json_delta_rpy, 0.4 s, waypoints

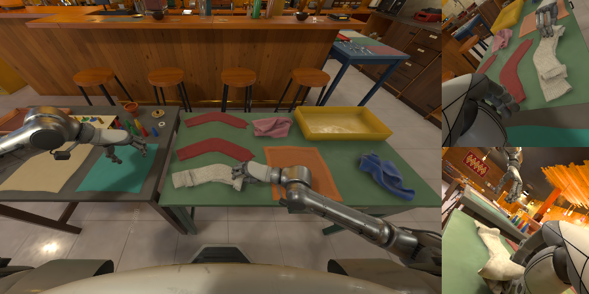R 430 -70 832, 21 50 -84, 32 77 55, 6, tips 17 43 133, 25 63 135, 6 65 135, -11 61 132. L 461 343 940, 0 0 -100, -50 87 0, 69, tips 12 -8 134, 25 -94 135, 7 -93 135, -11 -94 131. Base. Head 0 50. Camera 129 2 1397, 64 0 -77, 0 -100 0

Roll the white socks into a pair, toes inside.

{"right": {"position": {"x": 0.1, "y": -0.3, "z": -8.6}, "rotation": {"roll": 9.7, "pitch": -3.7, "yaw": 0.4}, "grip": 0.00, "thumb": {"thumb_x": -0.1, "thumb_y": 5.6, "thumb_z": -1.9}, "index": {"index_x": -0.9, "index_y": -4.1, "index_z": -1.5}, "middle": {"middle_x": -0.1, "middle_y": -2.1, "middle_z": -0.9}, "ring": {"ring_x": 0.0, "ring_y": -0.3, "ring_z": -0.2}}, "left": {"position": {"x": -0.1, "y": -0.3, "z": -0.2}, "thumb": {"thumb_x": -0.2, "thumb_y": 0.4, "thumb_z": -0.1}, "index": {"index_x": 0.0, "index_y": -0.4, "index_z": 0.0}, "middle": {"middle_x": 0.0, "middle_y": 0.1, "middle_z": 0.0}, "ring": {"ring_x": 0.1, "ring_y": -0.4, "ring_z": -0.1}}, "base": {"forward": -0.1, "left": 0.3, "turn_left": 0.0}}
